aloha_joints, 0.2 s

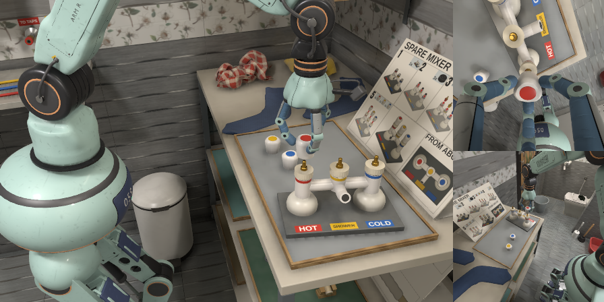R joints 11 22 93 2 57 126, 494 -98 202, 0 1 -100, -75 -66 0, 37, tips 0 -27 146, 23 13 146, -22 13 146. Torso joints 280. Base. Camera 366 -806 645, -4 84 -54, 100 1 -6
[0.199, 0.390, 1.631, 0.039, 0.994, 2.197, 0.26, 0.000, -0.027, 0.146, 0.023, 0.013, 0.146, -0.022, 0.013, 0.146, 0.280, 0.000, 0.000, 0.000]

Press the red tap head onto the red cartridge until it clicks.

[0.198, 0.393, 1.635, 0.035, 0.987, 2.200, 0.15, 0.000, -0.020, 0.144, 0.015, 0.009, 0.143, -0.014, 0.008, 0.143, 0.280, 0.000, 0.000, 0.000]
